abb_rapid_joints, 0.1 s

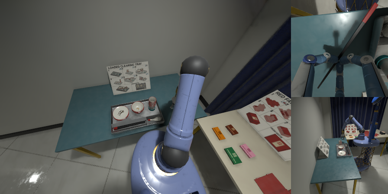R joints 26 38 -7 114 9 28 -95, 416 -228 867, 0 -1 -100, 57 82 -1, 4, tips 0 -12 133, 7 5 133, -8 5 133. Torso joints 583. Base. Camera 14 134 1601, 61 -14 -78, -23 -97 0
MoveAbsJ [26.3,38.2,-7.3,113.8,8.9,28.1,-95.2], vmax, fine, tool0;
g_MoveTo 4.3;
Set_thumb [0.0,-12.4,133.4];
Set_index [6.9,5.4,132.9];
Set_middle [-7.6,5.4,132.7];
Set_torso [582.6];
Set_base [0.0,0.0,0.0];

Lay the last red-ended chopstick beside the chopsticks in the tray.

MoveAbsJ [15.9,33.8,-11.3,120.7,14.0,26.8,-77.1], vmax, fine, tool0;
g_MoveTo 0.5;
Set_thumb [0.0,-9.8,131.9];
Set_index [6.8,3.9,132.1];
Set_middle [-6.3,3.8,131.9];
Set_base [-0.1,0.0,0.0];
